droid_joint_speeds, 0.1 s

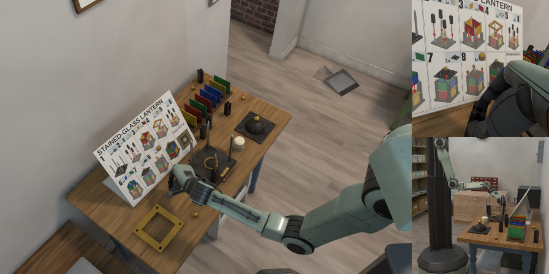R joints -62 11 85 -32 -55 73, 442 518 81, 11 40 -91, 99 7 15, 8, tips 19 36 148, 21 73 150, 8 53 77, -13 50 68. Torso joints 747. Base. Camera -252 419 1285, 61 -3 -79, -5 -100 1

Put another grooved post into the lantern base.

[0.00, 0.00, 0.27, 0.09, -0.23, -0.17, 1.00, 0.000, 0.000, 0.000, 0.000, 0.000, 0.000, 0.000, 0.000, 0.000, -0.005, 0.010, -0.003, -0.001, 0.000, 0.000, 0.00]
